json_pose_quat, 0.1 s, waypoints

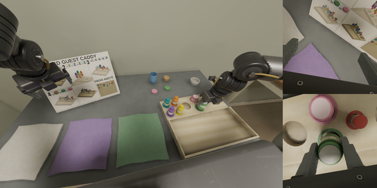R 390 -447 77, 17 0 -98, 2 -100 1, 40. L 482 285 264, 40 28 -87, 57 -82 0, 110. Base. Head -11 49. Camera 127 -16 554, 65 -13 -75, -20 -98 0
{"right": {"position": [0.390, -0.447, 0.077], "rotation": [0.002, 0.996, 0.010, 0.087], "gripper": 0.040}, "left": {"position": [0.482, 0.285, 0.264], "rotation": [0.076, -0.923, -0.291, -0.240], "gripper": 0.110}, "base": [0.000, 0.000, 0.000], "head": [-0.200, 0.850]}

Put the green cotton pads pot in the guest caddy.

{"right": {"position": [0.390, -0.447, 0.073], "gripper": 0.034}, "left": {"rotation": [0.074, -0.926, -0.288, -0.233]}, "base": [0.000, 0.000, 0.001], "head": [-0.193, 0.850]}
